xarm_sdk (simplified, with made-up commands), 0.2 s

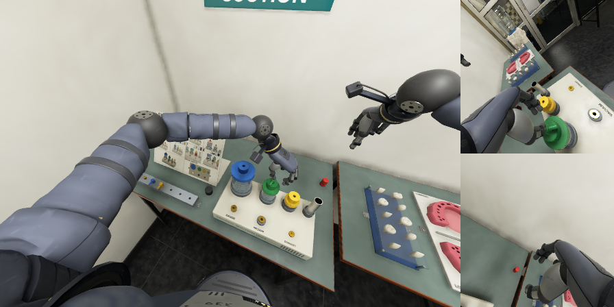R 561 -299 1151, 0 0 -100, 94 -34 0, 52, tips 15 13 124, 24 80 126, 7 80 125, -10 40 66, -21 39 60. L 477 -104 992, 0 0 -100, 21 98 0, 24, tips 15 -27 124, 24 -66 125, 6 -67 126, -10 -40 66, -21 -39 60. Base. Camera 129 15 1470, 67 13 -73, 19 -98 0
right.set_servo_cartesian([560.7, -299.5, 1150.8, 179.9, -0.2, 70.0])
right.set_gripper_position(460)
right.move_thumb(14.8, 13.1, 124.1)
right.move_index(24.0, 80.0, 125.8)
right.move_middle(6.6, 80.1, 124.9)
right.move_ring(-9.7, 40.4, 66.0)
right.move_little(-21.5, 38.9, 59.6)
left.set_servo_cartesian([477.2, -104.3, 992.1, -179.9, -0.1, 167.8])
left.set_gripper_position(213)
left.move_thumb(14.7, -27.3, 123.8)
left.move_index(23.6, -66.2, 125.5)
left.move_middle(6.4, -66.5, 125.5)
left.move_ring(-10.2, -40.3, 65.8)
left.move_little(-21.2, -39.1, 59.6)
base.move(0.0, 0.0, 0.0)

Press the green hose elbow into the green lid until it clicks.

right.set_servo_cartesian([560.7, -299.2, 1150.8, 179.9, -0.2, 70.0])
right.set_gripper_position(459)
right.move_thumb(14.5, 13.8, 124.9)
right.move_index(24.0, 79.9, 125.8)
right.move_middle(6.6, 80.3, 125.1)
right.move_ring(-9.8, 40.5, 65.8)
right.move_little(-21.1, 39.4, 59.3)
left.set_servo_cartesian([477.3, -104.5, 986.6, -179.9, -0.1, 167.8])
left.set_gripper_position(220)
left.move_thumb(14.7, -27.1, 123.8)
left.move_index(23.5, -67.0, 125.5)
left.move_middle(6.4, -67.0, 125.1)
left.move_little(-21.0, -38.8, 59.1)
base.move(-0.1, 0.0, 0.0)
